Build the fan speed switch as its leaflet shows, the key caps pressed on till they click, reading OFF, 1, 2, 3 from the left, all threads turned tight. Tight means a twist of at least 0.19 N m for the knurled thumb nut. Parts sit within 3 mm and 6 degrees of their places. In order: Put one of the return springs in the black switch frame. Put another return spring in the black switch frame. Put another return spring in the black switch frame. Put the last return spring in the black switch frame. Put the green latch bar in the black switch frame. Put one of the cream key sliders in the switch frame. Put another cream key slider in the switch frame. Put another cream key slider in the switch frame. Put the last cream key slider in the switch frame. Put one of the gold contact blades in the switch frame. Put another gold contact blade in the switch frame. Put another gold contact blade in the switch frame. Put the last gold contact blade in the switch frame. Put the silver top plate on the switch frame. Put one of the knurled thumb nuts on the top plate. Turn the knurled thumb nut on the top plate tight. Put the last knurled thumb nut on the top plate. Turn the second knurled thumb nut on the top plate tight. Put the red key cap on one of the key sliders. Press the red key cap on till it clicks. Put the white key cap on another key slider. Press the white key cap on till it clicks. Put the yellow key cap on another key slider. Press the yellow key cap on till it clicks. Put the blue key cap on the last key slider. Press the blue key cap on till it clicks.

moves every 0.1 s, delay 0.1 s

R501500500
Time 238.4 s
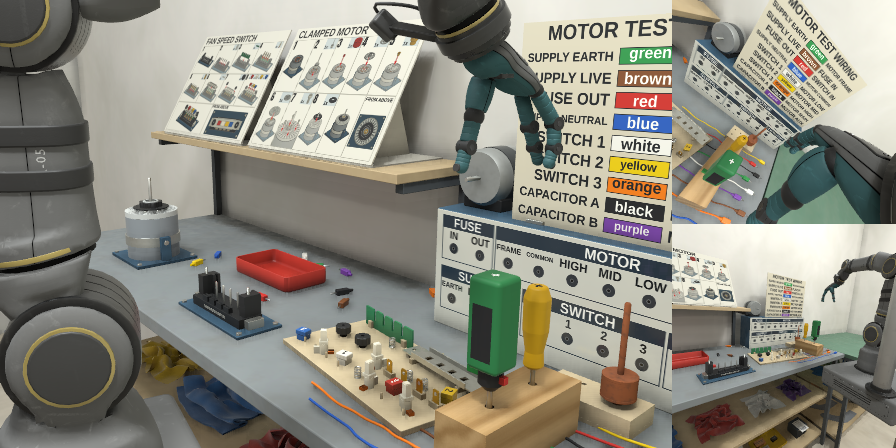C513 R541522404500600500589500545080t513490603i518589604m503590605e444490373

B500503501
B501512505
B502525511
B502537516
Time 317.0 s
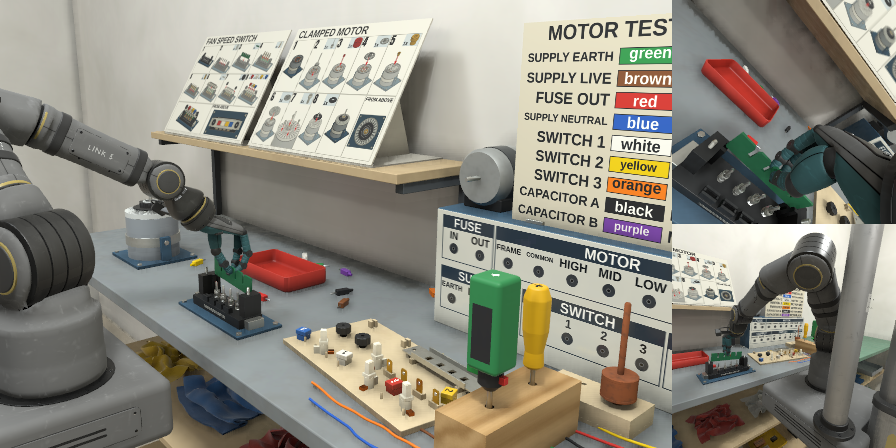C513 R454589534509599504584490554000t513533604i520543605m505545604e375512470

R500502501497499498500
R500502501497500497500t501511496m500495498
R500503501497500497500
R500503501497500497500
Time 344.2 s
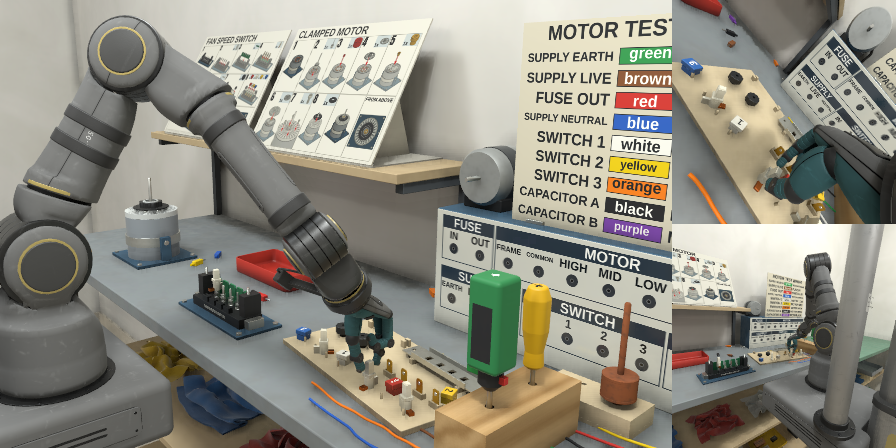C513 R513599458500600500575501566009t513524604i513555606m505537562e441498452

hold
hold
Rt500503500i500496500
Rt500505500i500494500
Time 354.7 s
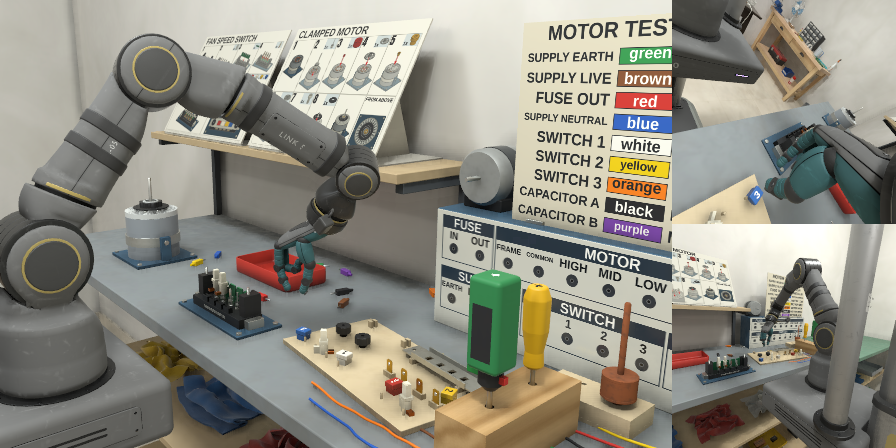C513 R486585494501600500412501548009t513524605i513555605m505537562e445503461

R525518481500466501500
R520516484500475500500
R513512489500485500500
R507507493
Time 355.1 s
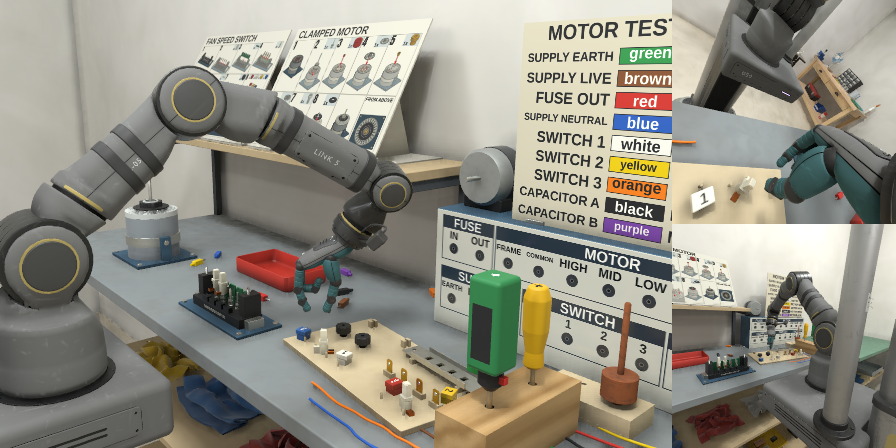C513 R495591488500600500400500510009t513524605i513555605m505537562e454512465

hold
hold
hold
hold
hold
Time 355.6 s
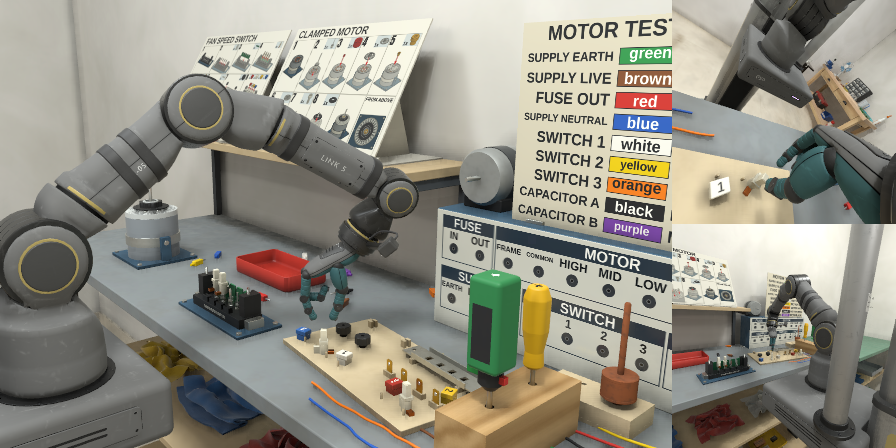C513 R496593486500600500400500503009t513524605i513555605m505537562e455514466

hold
hold
R500500500500499500500
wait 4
R501506500
R502513500
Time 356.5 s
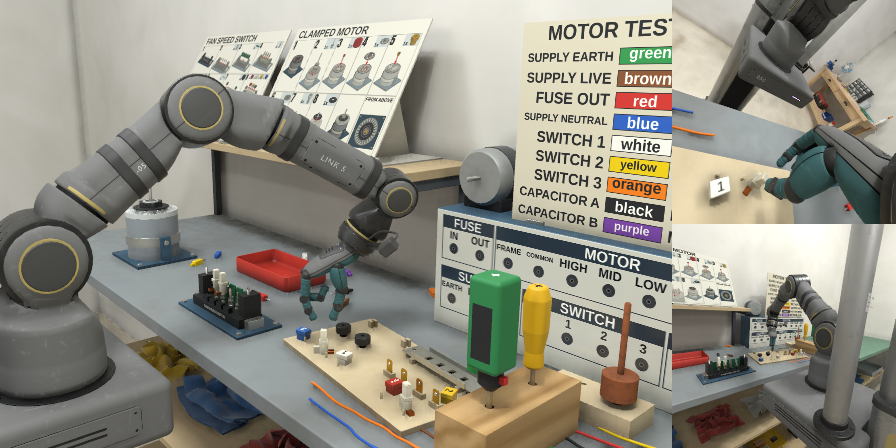C513 R496593486500600500400500502009t513524605i513555605m505537562e455514466

R502519499
R501519499
R500514499
R500508500
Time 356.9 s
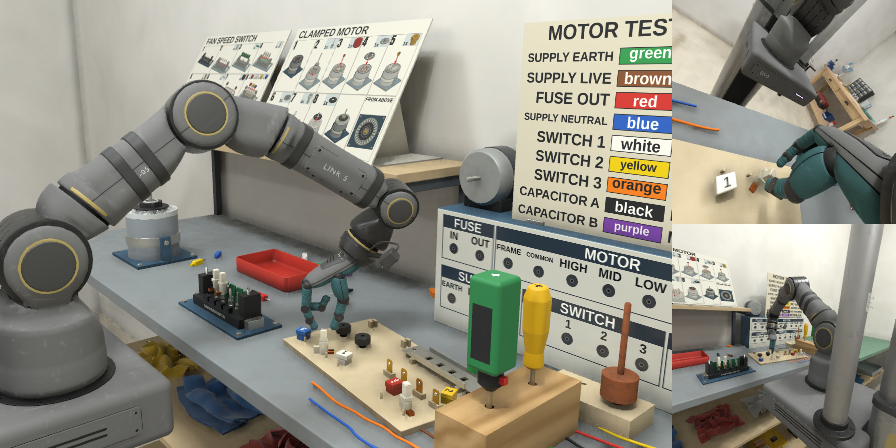C513 R497598486500600499400500502009t513524605i513555605m505537562e457516466

hold
hold
hold
Rt500504500i500498500
Rt500506500i500496500
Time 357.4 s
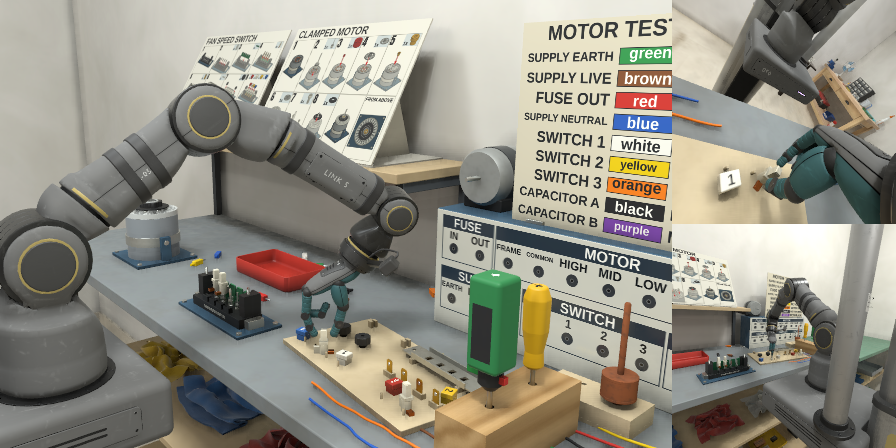C513 R497600486500600500400500502009t513524605i513555605m505537562e457517467

Rt500506500
Rt500506500i500496500
Rt500505500i500496500
Rt500501499i500498500
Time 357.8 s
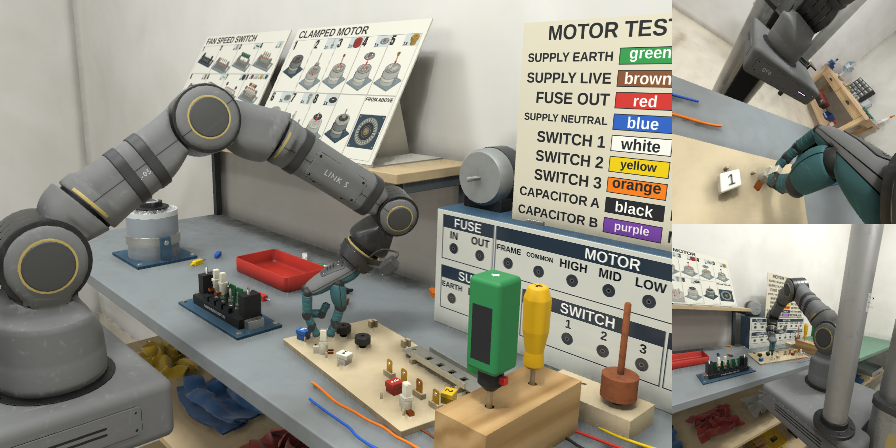C513 R497600486500600500400500502001t513530605i513551605m505537562e457517467

Rt501505498i501496498m500500499
Rt501509497i501492497m500500497
R500499499t501510497i501491497
R499495500500502499500m500500497
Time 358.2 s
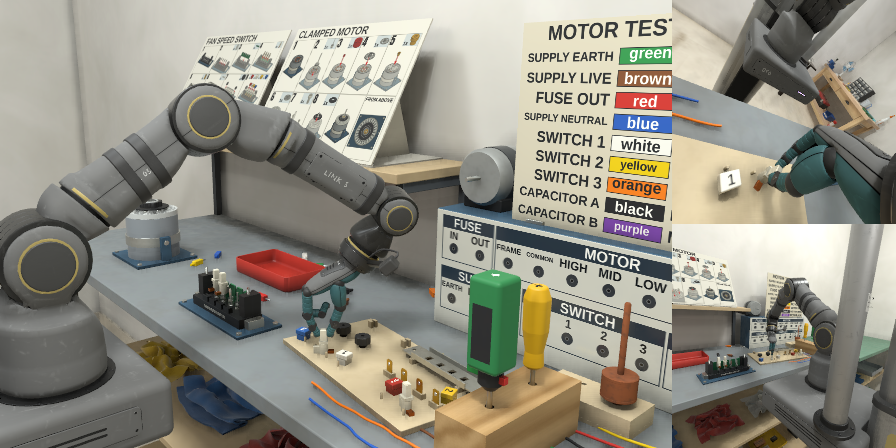C513 R497600486500600500400500502000t513531604i513550605m505537561e457517467

R497490502500505499500m500500497
R493484508500513500500
R487480513501522500500m500500497
R482478519501531500500
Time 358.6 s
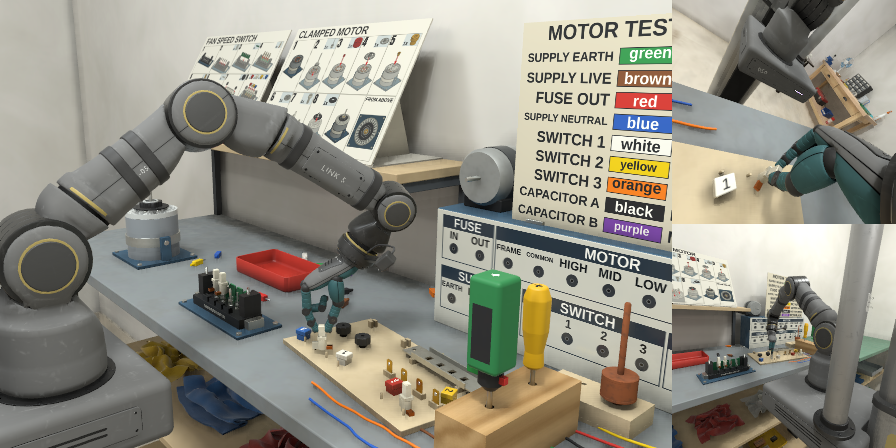C513 R496597487501600499400501508000t513531604i513549605m506537558e456515466

R478477522501536500500
R476477524501540500500m500500498
R475477524501541501500
R475478525501542501500
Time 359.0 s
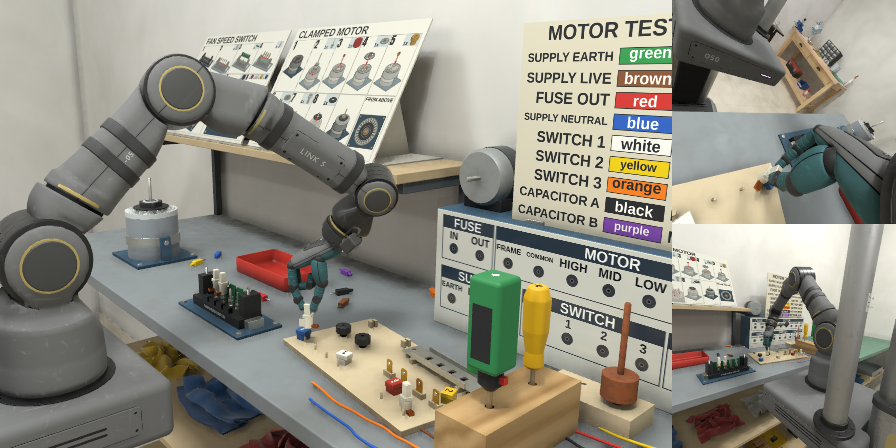C513 R490590493501600500409501542000t513531604i513549605m506537555e449507463

R475479525501542501500m500501498
R475481525501543500500
R475482525501543500500
R475483525501543500500
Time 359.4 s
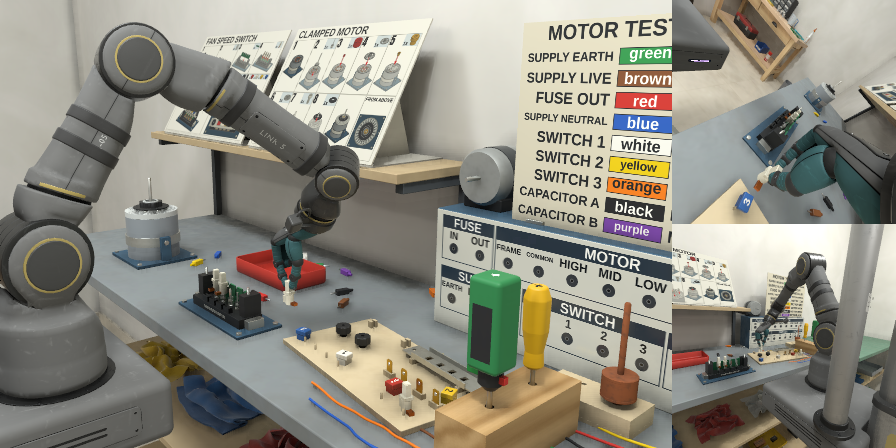C513 R482584501501600500438501579000t513531604i513549605m506538553e437498457

R475484525501543501500
R474485525501543501500
R474486526502543501500
R474488526501543500500
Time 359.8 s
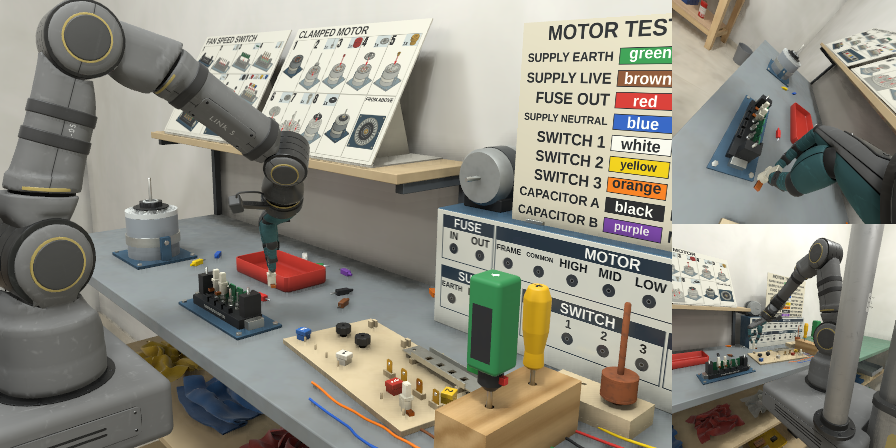C513 R474579509501600500481501598000t513531604i513549605m506538553e424492449

R475490525501543500500
R477492523501539500500
R480494521502535499500
R482496520503531499500
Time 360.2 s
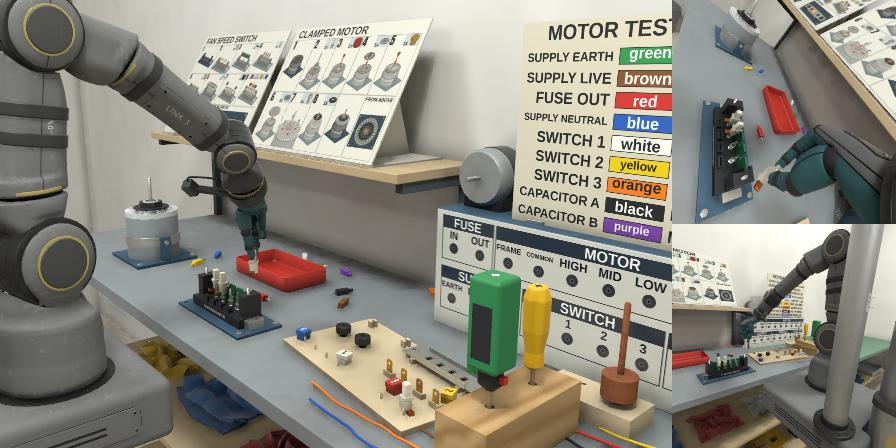C513 R465576517501600499527501596000t513531604i513549605m506538553e415490441

R483499519503529500500
R484501519502528500500
R484505518502528500500
R485512518502529500500
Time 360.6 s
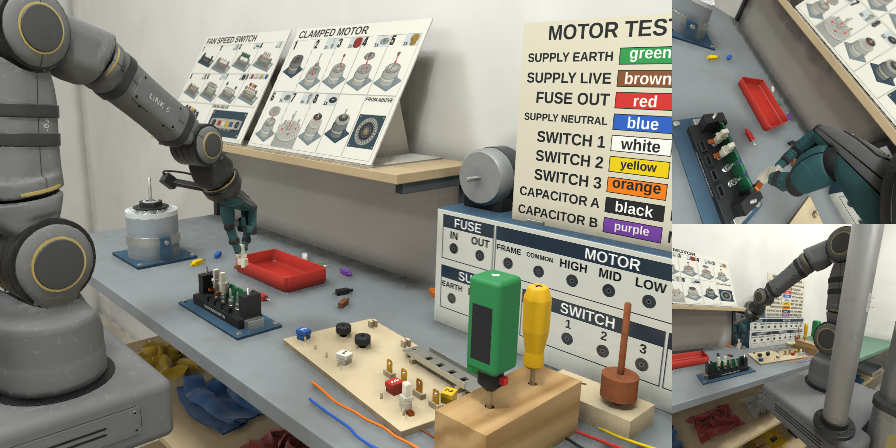C513 R459576523501600500556500583000t513531604i513549605m506538553e412490441

R486520517502528499500
R490523514502522499500
R494521510502514499500
R497515506
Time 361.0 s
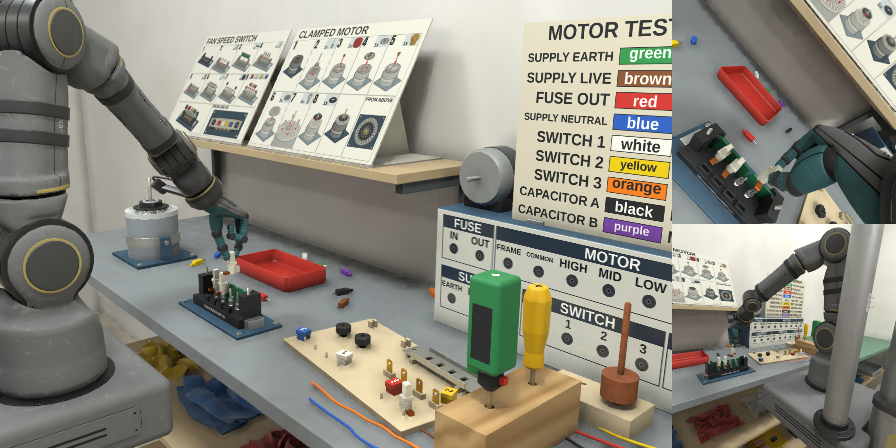C513 R454581528501600500578500563000t513531604i513549605m506538553e416490447

hold
R500503501501501500500
hold
hold
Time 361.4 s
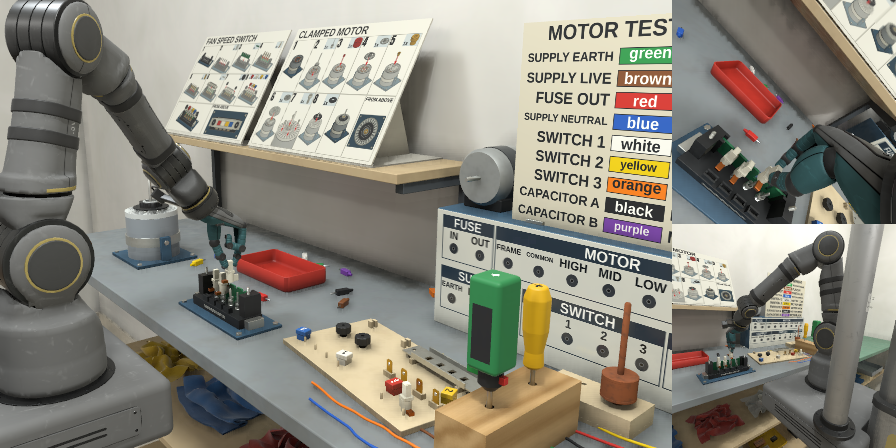C513 R453585530501600501581498558000t513531604i513549605m506538553e418491451

hold
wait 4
R501502499
R501504498500498500500
R501505498500497499500
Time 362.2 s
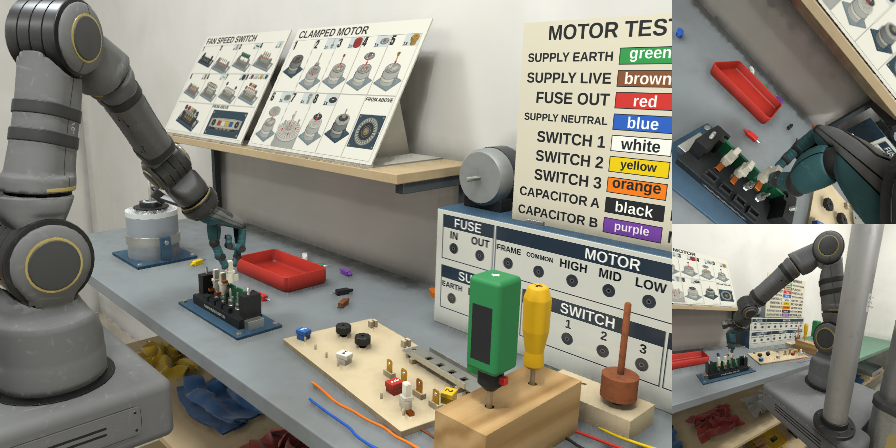C513 R453585530501600501581498558000t513531604i513549605m506538553e418491451

R501506497500497499500
R501509498
R500512499501498500500
R500514500
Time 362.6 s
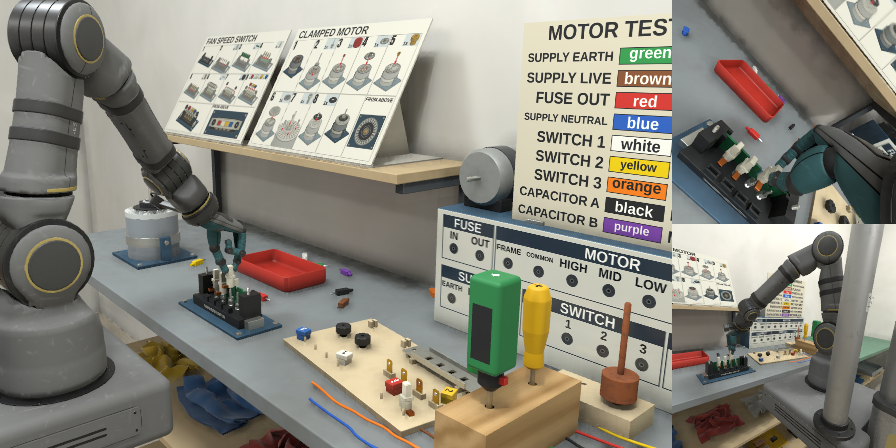C513 R454587529502600502580497560000t513531604i513549605m506538553e419491451

R500515500
hold
R501506499
hold
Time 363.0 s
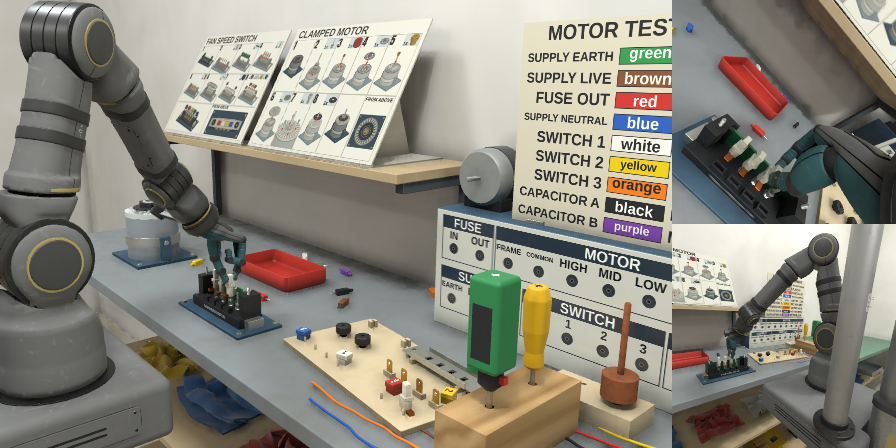C513 R453592529502600502579497561000t513531604i513549605m506538553e421492453

hold
R501500500
hold
Rt500507498i501493498
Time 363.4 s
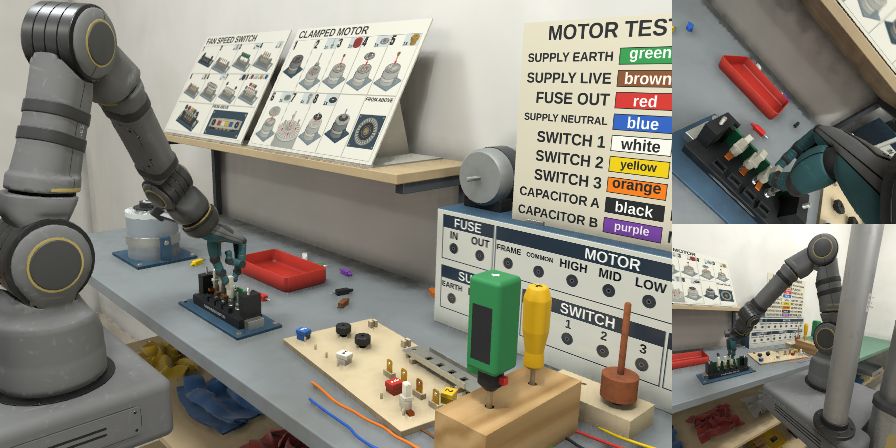C513 R454592529502600502579497561000t513531604i513549605m506538553e421492453

Rt500502499i500498499
Rt500499500i500501500
Rt500499500i500501500
Rt500498500i500502500
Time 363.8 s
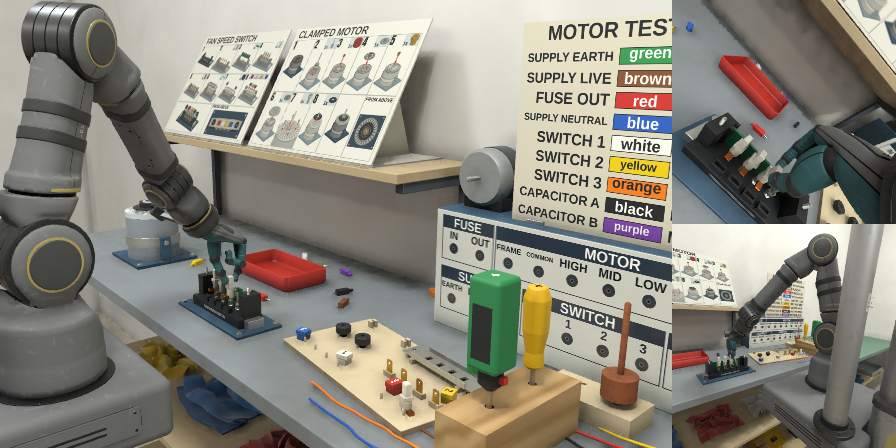C513 R454592529502600502579497561002t512530605i513551605m506538553e422492454

Ri500502500
Rt501498500
Rt501497500m500500502
Rt500498500m500499506
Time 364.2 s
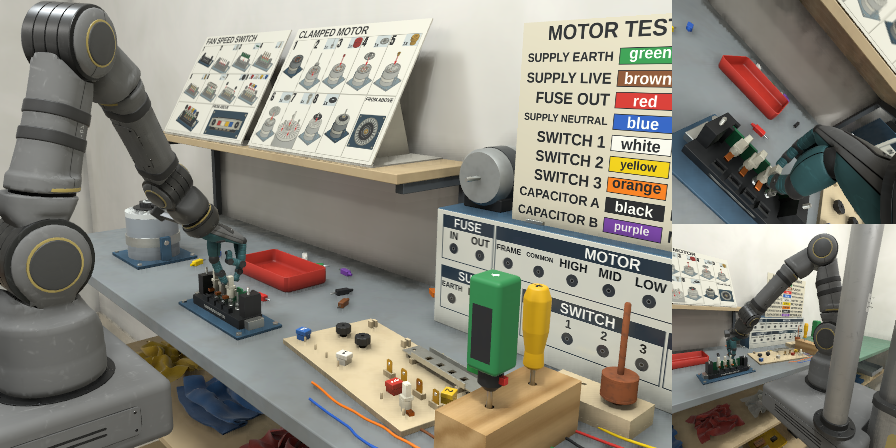C513 R454592529502600502579497561005t513528605i513553605m506538553e422492454

Rm500499504
Rm500499505
Rm499501503
Rt500499500
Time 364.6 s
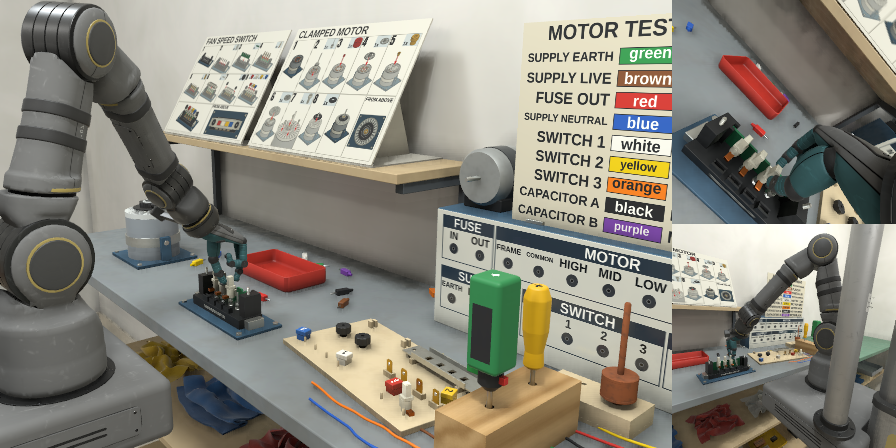C513 R454592529502600502579497561006t513527605i513553605m506537559e422492454

Rm500500502
hold
R501499499t500498500i500501500
R501494499m500500501
R502488498
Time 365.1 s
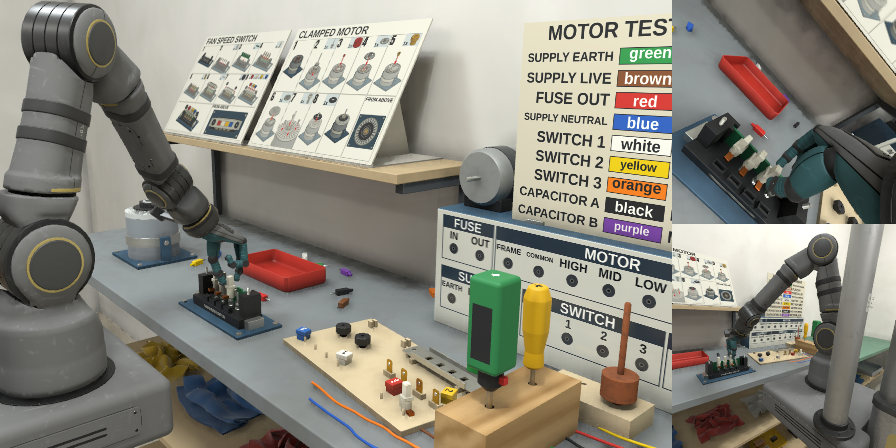C513 R454592529502600502579497561007t513525605i513554605m505537561e422492454

R508482491499501501500m500500501
R517478480499502501500
R528479466499503502500
R538482455499504502500
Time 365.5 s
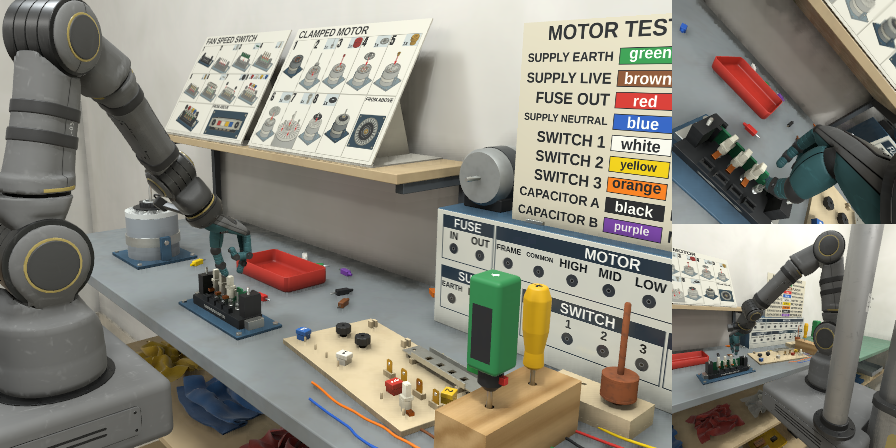C513 R456586525502600501580498560009t513524605i513554605m505537562e418491450

R544488447499505503500
R547492444499505503500
R548495443499505503500
R548497442498505502500
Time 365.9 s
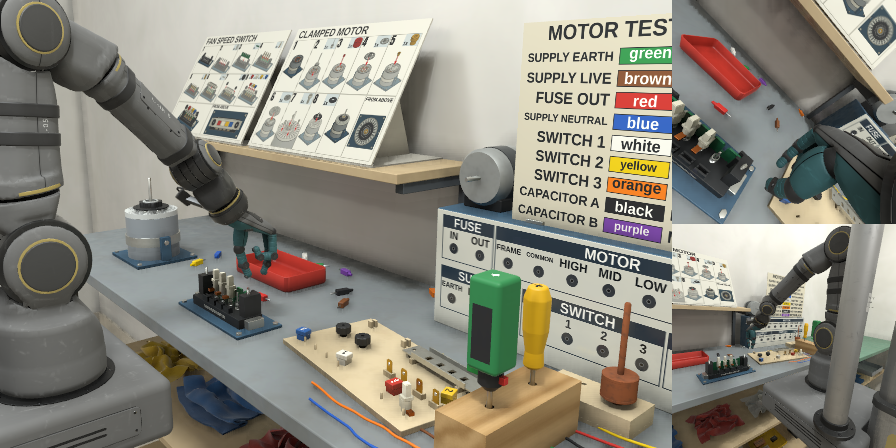C513 R470583509498600501583501556009t513524605i513554605m505537562e412490442

R548498442498505502500
R548500441498505502500
R548502441498505502500
R549503441498505502500
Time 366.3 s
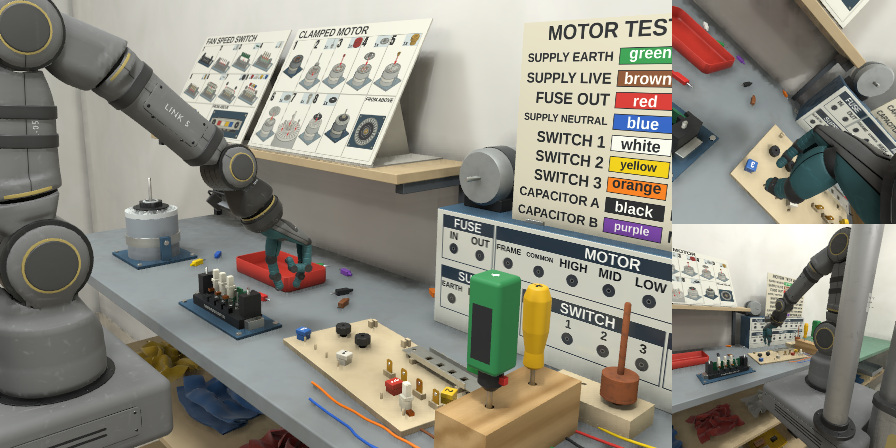C513 R484582491495600499586504551009t513524605i513554605m505537562e413490439

R549505441497505503500
R549506441497505502500
R549507441498505502500
R549508441498505502500
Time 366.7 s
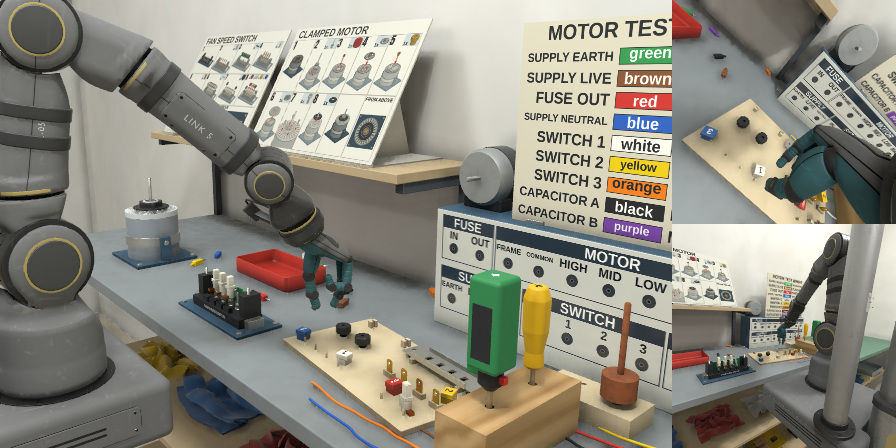C513 R500584472492600497588508546009t513524605i513554605m505537562e419490440

R549509441498504502500
R548511442498504502500
R545514446498504502500
R540516451498504501500
